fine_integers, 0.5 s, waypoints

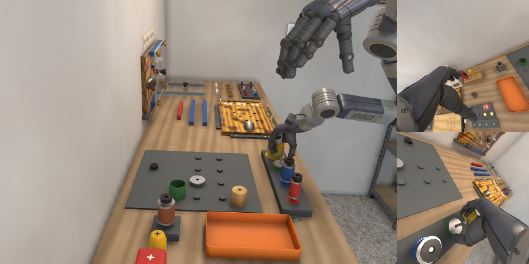R 305 -295 75, 0 0 -100, 32 -95 0, 53, tips 15 13 125, 24 81 126, 6 81 125, -10 41 60, -22 41 54. L 506 106 459, 0 0 -100, -100 0 0, 96, tips 15 12 123, 21 -106 124, 4 -106 125, -13 -107 122, -28 -104 102. Base. Camera 821 569 574, -24 -88 -41, -97 24 4
30461,-29464,7472,30975,5067,-52,5348,1476,1254,12483,2398,8130,12569,616,8075,12544,-965,4135,5971,-2182,4052,5420,50604,10623,45918,-22216,22212,50,9600,1510,1201,12308,2107,-10566,12423,400,-10620,12530,-1251,-10690,12154,-2811,-10438,10221,0,0,0

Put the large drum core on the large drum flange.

37403,-24802,12424,29872,9747,-32,5889,1488,967,12478,2394,8379,12563,613,8342,12535,-959,4025,6539,-2142,4000,5883,50633,10608,45909,-22219,22214,59,9600,1510,1201,12308,2107,-10567,12423,400,-10620,12530,-1251,-10690,12154,-2811,-10438,10221,-8,5,1
